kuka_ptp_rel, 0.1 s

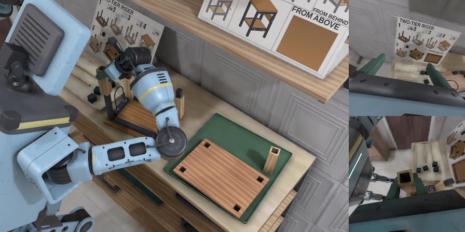R joints 124 41 -63 111 -53 72 -30, 416 -45 273, -20 74 -64, 97 25 -1, 33. L joints 125 67 -43 124 77 -101 -132, 489 341 351, 76 0 -65, -1 -100 -1, 110. Torso joints 321. Base. Camera -161 -914 1158, 50 45 -74, 67 -74 1

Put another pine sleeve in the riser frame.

R: PTP_REL {A1 -0.55, A2 0.08, A3 -0.23, A4 0.40, A5 -0.49, A6 -0.43, A7 -0.14}
R: GRIP(0.0)
